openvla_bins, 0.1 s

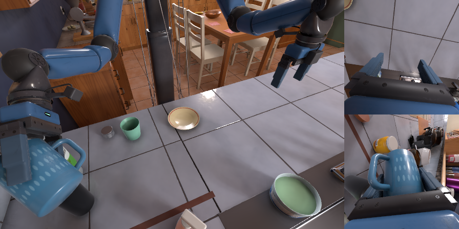R -243 107 295, 30 93 -20, 12 -24 -96, 91. L 403 -122 555, 5 71 70, 93 -29 23, 94. Camera 559, -5 -71 -70

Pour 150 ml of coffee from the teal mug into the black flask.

128 128 128 126 130 126 206 128 128 128 128 128 128 255
